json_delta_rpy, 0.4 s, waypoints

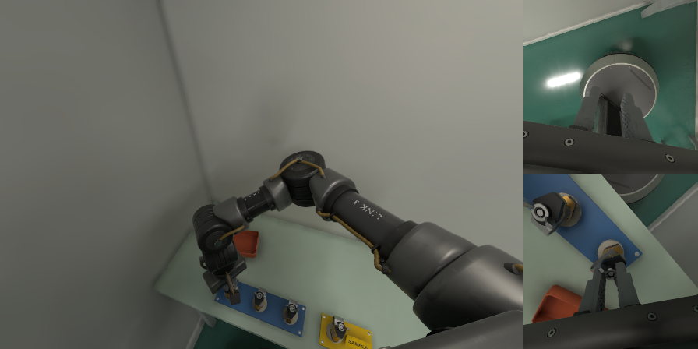R 372 35 91, 0 0 -100, -46 89 0, 16. L 189 260 18, 0 0 -100, 50 -87 0, 30. Base. Camera 132 -17 749, 73 -15 -67, -21 -98 0

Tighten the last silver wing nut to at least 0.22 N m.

{"right": {"position": {"x": 0.1, "y": -0.4, "z": 1.0}, "rotation": {"roll": -0.4, "pitch": 0.2, "yaw": 15.3}, "grip": 0.43}, "left": {"position": {"x": 0.0, "y": -0.2, "z": 0.1}}}
